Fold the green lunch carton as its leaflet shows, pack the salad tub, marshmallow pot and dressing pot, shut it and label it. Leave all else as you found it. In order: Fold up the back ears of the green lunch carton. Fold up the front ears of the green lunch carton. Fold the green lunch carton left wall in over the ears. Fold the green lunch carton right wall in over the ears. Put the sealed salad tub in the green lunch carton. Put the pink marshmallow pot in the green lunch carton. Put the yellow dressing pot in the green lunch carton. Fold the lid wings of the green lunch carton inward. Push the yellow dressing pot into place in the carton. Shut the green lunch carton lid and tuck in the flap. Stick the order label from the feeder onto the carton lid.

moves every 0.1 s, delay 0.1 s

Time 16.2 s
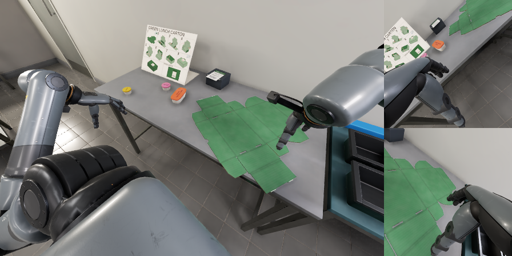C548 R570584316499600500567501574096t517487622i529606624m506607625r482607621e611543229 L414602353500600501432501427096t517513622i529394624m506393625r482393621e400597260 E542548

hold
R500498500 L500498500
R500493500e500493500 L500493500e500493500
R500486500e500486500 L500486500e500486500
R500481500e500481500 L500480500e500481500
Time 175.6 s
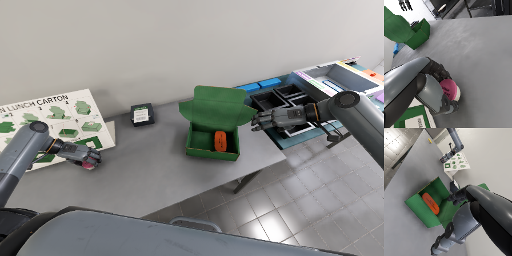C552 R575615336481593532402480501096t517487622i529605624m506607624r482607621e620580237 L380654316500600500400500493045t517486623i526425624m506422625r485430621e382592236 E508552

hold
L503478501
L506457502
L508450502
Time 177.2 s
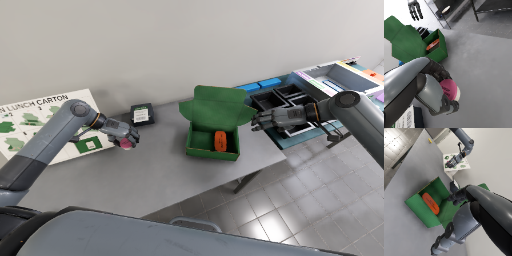C552 R575615336481593532402480501096t517487622i529605624m506607624r482607621e620580237 L430632330500600500400500493045t517486623i526425625m506422625r485430621e382592247 E508552

L548500514
L548500514
L548501514
L548501514
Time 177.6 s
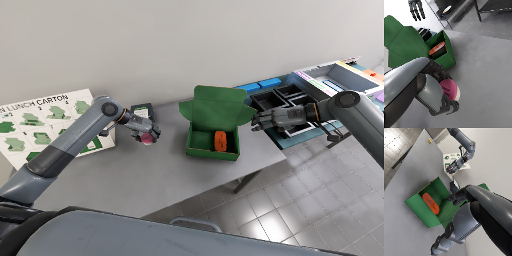C552 R575615336481593532402480501096t517487622i529605624m506607624r482607621e620580237 L452632336500600500400500493045t517486623i526426625m506422625r485430621e387596260 E508552

L548501514
L549501513
L549502513
L548502514
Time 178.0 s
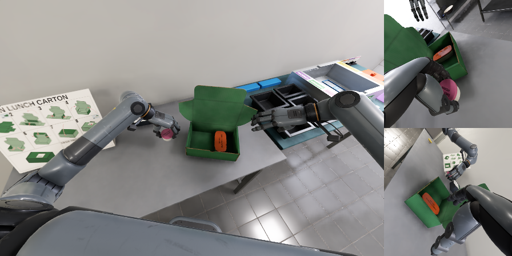C552 R575615336481593532402480501096t517487622i529605624m506607624r482607621e620580237 L473633342500600500400500493045t517486623i526426625m506422625r485430621e396600273 E508552

L548501514
L548501514500499500500
L548502514
L549502514
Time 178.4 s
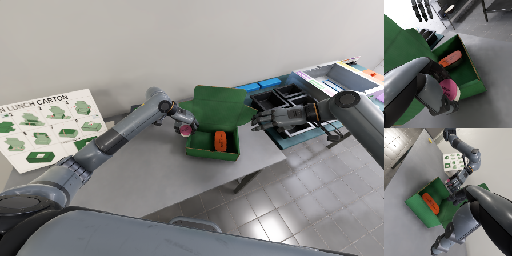C552 R575615336481593532402480501096t517487622i529605624m506607624r482607621e620580237 L495634348500600499400500492045t517486623i526426625m506422625r485430621e410603286 E508552

L546504513
L529518508
L511533502
L500540500
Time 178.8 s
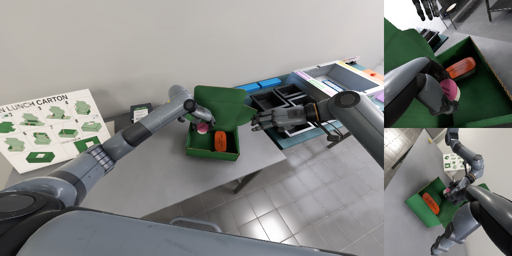C552 R575615336481593532402480501096t517487622i529605624m506607624r482607621e620580237 L513637353499600499400499492045t517486623i526426625m506422625r485430621e424603294 E508552

L498539500
L499532499
L500522499
L499511500
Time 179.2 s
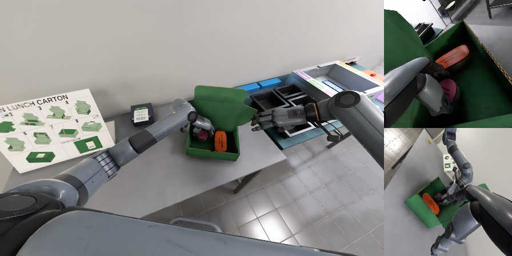C552 R575615336481593532402480501096t517487622i529605624m506607624r482607621e621580237 L514653353500600499400500492045t517486623i526426625m506422625r485430621e427606291 E508552

L499504500
hold
hold
hold
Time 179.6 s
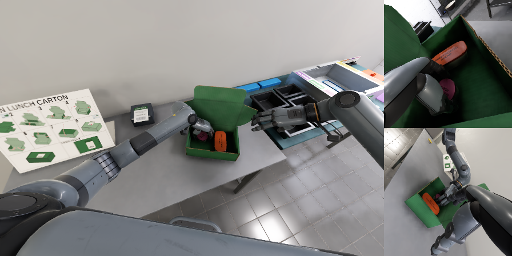C552 R575615337481593532402480501096t517487622i529605624m506607624r482607621e620580238 L513656354500600500400500492044t517485623i526426625m506422625r485431621e427607291 E508552

Lt501493500m500505500
Lt500498500i500501500m500501500
Lt500501500i500499500m500499500r500499500
Lt500501500i500498500m500498500r500498500
Lt500502500i500498500m500498500r500497500
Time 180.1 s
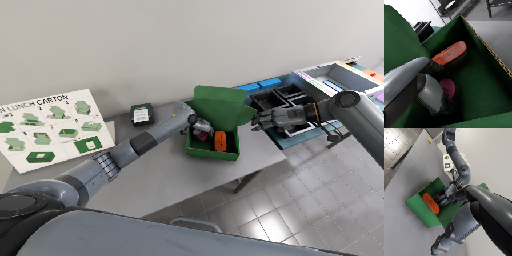C552 R575615336481593532402480501096t517487622i529605624m506607624r482607621e620580237 L513656354500600500400500492046t516486623i526426625m506421625r485431621e427607291 E508552

Lt500502500i500497500m500497500r500497500
Lt500506500i501492500m500494500r499491500
Lt500510500i501486500m500489500r498483500
Lt500513500i502484500m500487500r499483501
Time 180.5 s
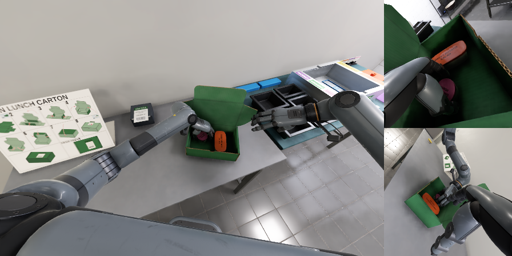C552 R575615336481593532402480501096t517487622i529605624m506607624r482607621e620580237 L513656353500600500400500492055t516490623i527420625m506417625r485424621e427607291 E508552

Lt500509500m500491500r499485500
Lr499491500
Lr499493499
Lr500495499
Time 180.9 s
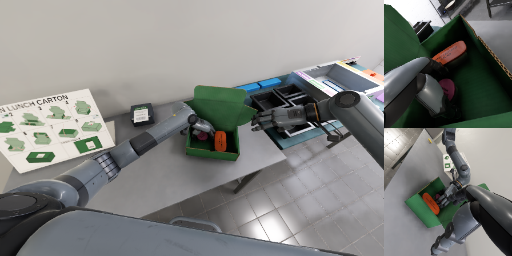C552 R575615336481593532402480501096t517487622i529605624m506607624r482607621e620580237 L513656353500600500400500492078t516501623i528406625m506406625r483407621e427607291 E508552

hold
L500497500
L500484500
L500470500
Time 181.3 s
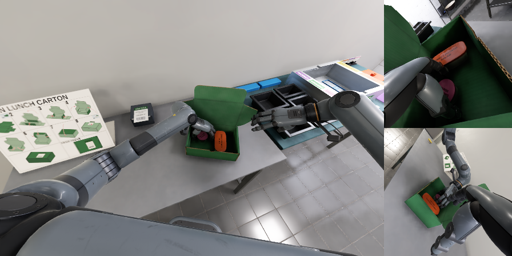C552 R575615336481593532402480501096t517487622i529605624m506607624r482607621e620580237 L513655353500600500400500492078t516501623i528406625m506406625r483403620e427607291 E508552

L500459500r500501501e497494506
L497456499r500502501
L487465492r500503501
L475478485r500502500
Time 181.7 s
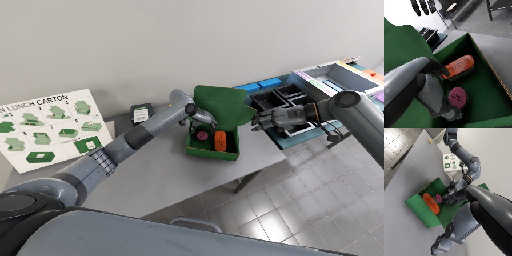C552 R575615336481593532402480501096t517487622i529605624m506607624r482607621e620580237 L512638353500600500400500492078t516501623i528406625m506406625r483404621e424604293 E508552

L465490478
L459497474
L457499473
L457500473
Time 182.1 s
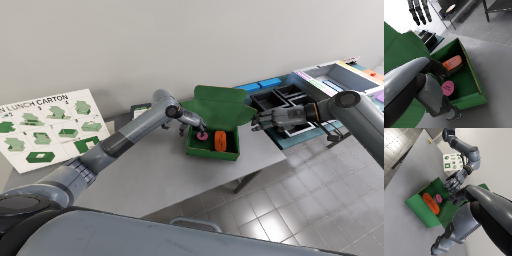C552 R575615336481593532402480501096t517487622i529605624m506607624r482607621e621580237 L497633343500600500400500492078t516501623i528406625m506406625r483406621e412605285 E508552

L457500473
L457500473
L457499473
L457499473e474489459
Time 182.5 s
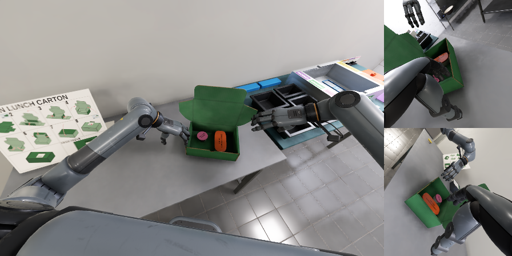C552 R575615336481593532402480501096t517487622i529605624m506607624r482607621e620580237 L478633331500600500400500492078t516501623i528406625m506406625r483406621e396602269 E508552

L457500473
L457500473
L457499473
L456499473
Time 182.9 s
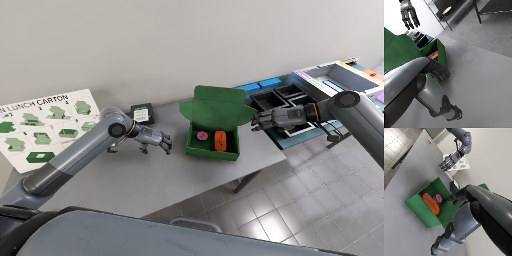C552 R575615336481593532402480501096t517487622i529605624m506607624r482607621e620580237 L459633320500600500400500492078t516501623i528406625m506406625r483406621e385596250 E508552

L456500473
L456500473e498488455
L457500473
L457500474
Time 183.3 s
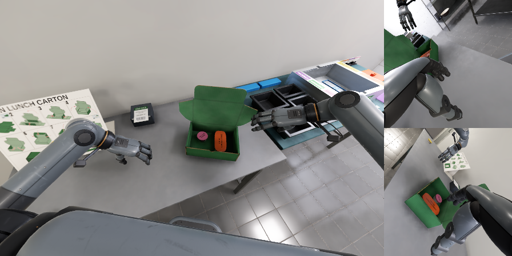C552 R575615336481593532402480501096t517487622i529605624m506607624r482607621e620580237 L440632308500600500400500492078t516501623i528406625m506406625r483406621e381589230 E508552

L456499474500501500500
L455500473
L456501473
L456500473
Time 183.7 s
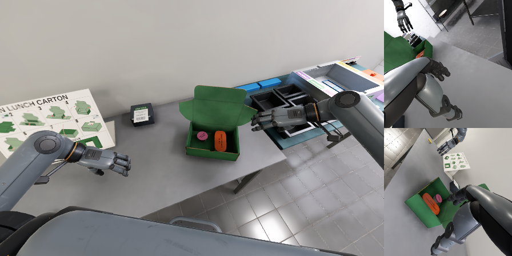C552 R575615336481593532402480501096t517487622i529605624m506607624r482607621e620580237 L421632296500600501400500493078t516501623i528406625m506406625r483406621e384585212 E508552

L456500473
L456501473499501500500
L456501473
L456500472
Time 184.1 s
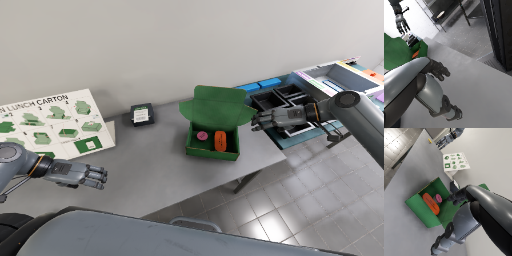C552 R575615336481593532402480501096t517487622i529605624m506607624r482607621e620580238 L402632285500600500400500494078t516501623i528406625m506406625r483406621e389581201 E508552

L456500472
L457500473
L457500474500501501500
L458500474
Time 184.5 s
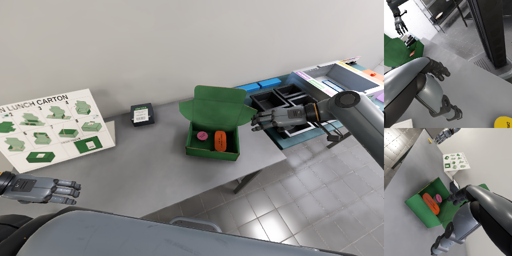C552 R575615336481593532402480501096t517487622i529605624m506607624r482607621e620580238 L383632273500600501400500494078t516501623i528406625m506406625r483406621e392578195 E508552

L459503474
L461508476499501500500
L469523480e495499505
L478533486
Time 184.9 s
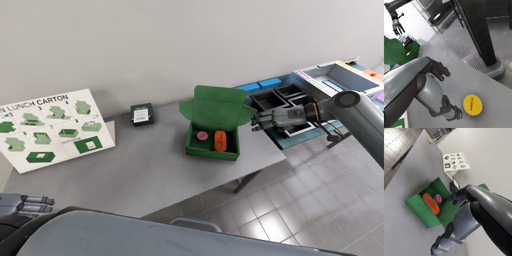C552 R575615337481593532402480501096t517487622i529605624m506607624r482607621e620580238 L365635262501600500400501496078t516501623i528406625m506406625r483406621e391576194 E508552

L489523493
hold
L501500500
hold
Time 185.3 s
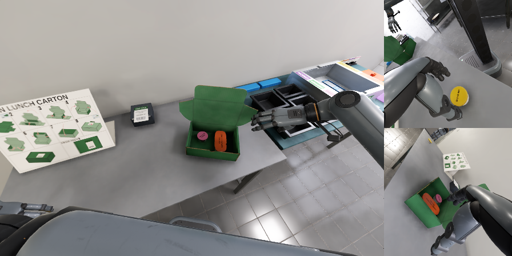C552 R575615336481593532402480501096t517487622i529605624m506607624r482607621e621580237 L361643260501600500400501496078t516501623i528406625m506406625r483406621e391577196 E508552

L500500500
hold
L499501501
hold
